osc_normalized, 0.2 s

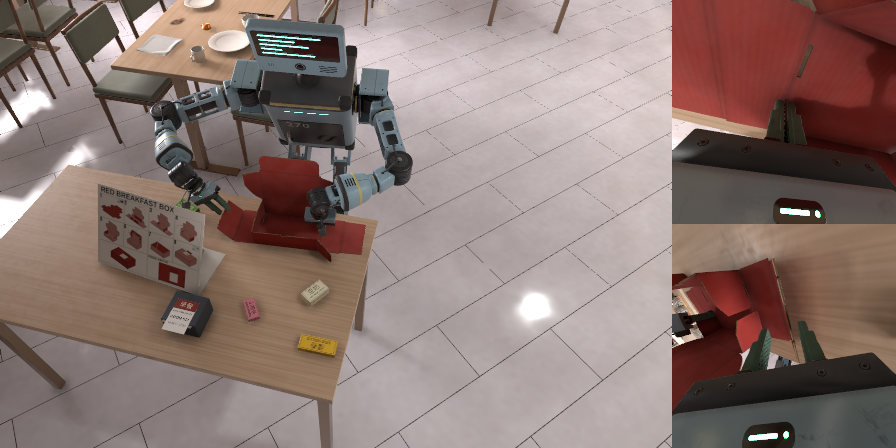R 490 -279 74, 0 58 -82, -3 -82 -58, 38. L 488 100 17, -22 -1 -97, 3 -100 0, 3. Base. Camera 1657 312 1410, -65 -9 -76, -13 99 0

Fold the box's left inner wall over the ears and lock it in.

[0.002, 0.064, -0.097, 0.014, -0.003, 0.000, 0.52, 0.000, 0.000, 0.000, 0.000, 0.000, 0.000, 0.95, 0.000, 0.000, 0.000]
